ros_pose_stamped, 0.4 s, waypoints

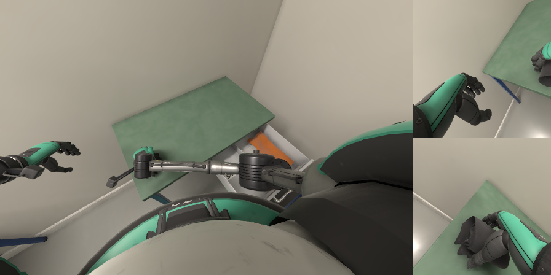R 365 179 825, 1 0 -100, 93 37 1, 94, tips 15 -8 124, 21 101 126, 4 101 125, -13 102 122, -28 101 104. L 387 401 950, 9 -1 -100, -98 18 -9, 44, tips 15 -17 124, 21 -76 125, 4 -77 125, -12 -77 122, -28 -79 109. Base. Head -14 56. Camera 78 -17 1415, 52 -14 -84, -25 -97 1
right_pose: {position: {x: 0.3654, y: 0.1793, z: 0.8251}, orientation: {x: 0.563, y: 0.827, z: 0.003, w: 0.003}}
right_gripper: {position: 0.0941}
right_thumb: {thumb_x: 0.0153, thumb_y: -0.0079, thumb_z: 0.1243}
right_index: {index_x: 0.0213, index_y: 0.1010, index_z: 0.1256}
right_middle: {middle_x: 0.0037, middle_y: 0.1014, middle_z: 0.1253}
right_ring: {ring_x: -0.0125, ring_y: 0.1020, ring_z: 0.1216}
right_little: {little_x: -0.0281, little_y: 0.1005, little_z: 0.1043}
left_pose: {position: {x: 0.3868, y: 0.4006, z: 0.9497}, orientation: {x: -0.639, y: 0.768, z: -0.033, w: 0.029}}
left_gripper: {position: 0.0439}
left_thumb: {thumb_x: 0.0150, thumb_y: -0.0175, thumb_z: 0.1242}
left_index: {index_x: 0.0208, index_y: -0.0761, index_z: 0.1254}
left_middle: {middle_x: 0.0040, middle_y: -0.0765, middle_z: 0.1254}
left_ring: {ring_x: -0.0122, ring_y: -0.0767, ring_z: 0.1219}
left_little: {little_x: -0.0277, little_y: -0.0789, little_z: 0.1091}
base: {forward: 0.0000, left: 0.0000, turn_left: 0.000}
head: {pan: -0.250, tilt: 0.981}

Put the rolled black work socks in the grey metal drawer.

right_pose: {position: {x: 0.3647, y: 0.1788, z: 0.8119}, orientation: {x: 0.563, y: 0.827, z: 0.003, w: 0.003}}
right_gripper: {position: 0.0829}
right_thumb: {thumb_x: 0.0153, thumb_y: 0.0001, thumb_z: 0.1243}
right_index: {index_x: 0.0213, index_y: 0.0931, index_z: 0.1257}
right_middle: {middle_x: 0.0037, middle_y: 0.0934, middle_z: 0.1253}
right_ring: {ring_x: -0.0125, ring_y: 0.0940, ring_z: 0.1217}
right_little: {little_x: -0.0281, little_y: 0.0985, little_z: 0.1053}
left_pose: {position: {x: 0.3868, y: 0.4005, z: 0.9496}, orientation: {x: -0.639, y: 0.768, z: -0.033, w: 0.029}}
left_gripper: {position: 0.0442}
left_thumb: {thumb_x: 0.0151, thumb_y: -0.0174, thumb_z: 0.1242}
left_index: {index_x: 0.0208, index_y: -0.0767, index_z: 0.1251}
left_middle: {middle_x: 0.0041, middle_y: -0.0767, middle_z: 0.1251}
left_ring: {ring_x: -0.0122, ring_y: -0.0765, ring_z: 0.1219}
left_little: {little_x: -0.0275, little_y: -0.0792, little_z: 0.1091}
head: {pan: -0.247, tilt: 0.980}
